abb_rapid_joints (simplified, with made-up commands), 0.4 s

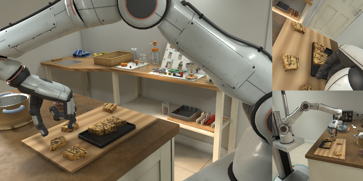R joints -43 44 66 -67 123 100, 564 322 75, 1 -1 -100, -12 -99 1, 37, tips 21 26 177, 22 107 178, 9 62 105, -14 58 93, -30 56 84. Torso joints 530. Base. Camera -170 523 430, 78 -54 -32, -58 -81 -5
MoveAbsJ [-42.8,43.8,66.0,-66.6,122.9,99.6], v10, fine, tool0;
g_MoveTo 36.6;
Set_thumb [21.4,26.3,176.8];
Set_index [21.6,106.9,178.2];
Set_middle [9.0,61.5,105.4];
Set_ring [-13.8,57.5,93.4];
Set_little [-30.1,55.7,84.2];
Set_torso [529.9];
Set_base [0.0,0.0,0.0];

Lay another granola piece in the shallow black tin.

MoveAbsJ [-42.2,47.1,61.5,-66.4,127.4,100.5], v50, fine, tool0;
g_MoveTo 36.8;
Set_thumb [21.3,26.4,176.8];
Set_index [21.6,106.4,178.2];
Set_middle [9.0,61.9,105.3];
Set_ring [-13.8,57.5,93.6];
Set_little [-30.1,55.8,83.5];
Set_base [0.0,-0.2,0.0];
